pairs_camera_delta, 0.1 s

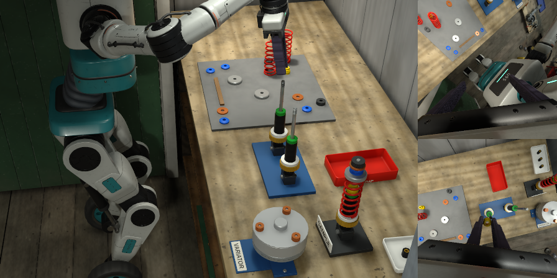R 192 -190 1578, 17 79 58, -23 61 -76, 24. L -120 -592 1807, -21 94 28, -36 19 -91, 128. Base. Camera 1124, -1 -78 -62

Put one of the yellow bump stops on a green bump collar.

R: position x=+10 y=+23 z=-49 rotation rx=-0.5 ry=+3.1 rz=+2.5 grip=-23 | L: position x=+0 y=+0 z=+0 | base forward=+0 left=+0 turn_left=+0.0
